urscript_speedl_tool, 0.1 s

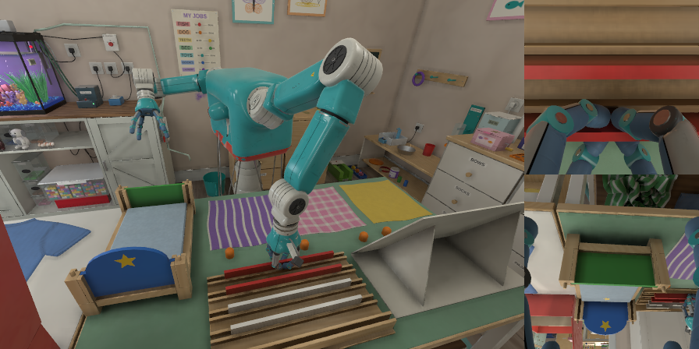R -410 320 853, 17 83 -53, 85 -40 -35, 126, tips 0 -73 123, 72 0 123, 0 72 123, -72 0 123. L 64 520 433, -1 100 1, -51 0 -86, 7, tips 0 9 122, 11 0 122, 0 -11 123, -11 0 123. Base. Camera 546, 1 50 87, 100 -3 0

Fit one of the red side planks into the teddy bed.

speedl(in_tool([0.000, 0.000, 0.000, 0.00, 0.00, 0.00]), a=5) # right
rq_move(0) # right
set_thumb([0.000, 0.000, 0.000]) # right
set_index([0.000, 0.000, 0.000]) # right
set_middle([0.000, 0.000, 0.000]) # right
set_ring([0.000, 0.000, 0.000]) # right
speedl(in_tool([0.000, 0.000, -0.050, 0.00, 0.00, 0.00]), a=5) # left
rq_move(255) # left
set_thumb([0.000, 0.000, 0.000]) # left
set_index([0.000, 0.000, 0.000]) # left
set_middle([0.000, 0.000, 0.000]) # left
set_ring([0.000, 0.000, 0.000]) # left
set_base([0.000, 0.000, 0.00])
